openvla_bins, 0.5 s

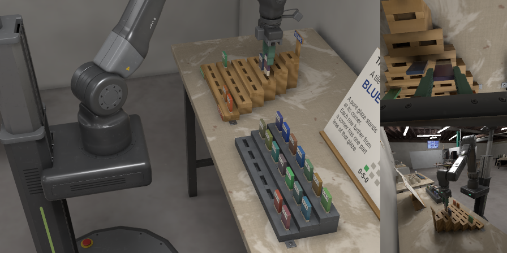R 257 -226 1695, 2 81 59, 20 58 -79, 35. Base. Camera 1802, -3 -80 -59

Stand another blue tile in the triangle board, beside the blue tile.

128 144 140 128 129 127 58 128 128 128
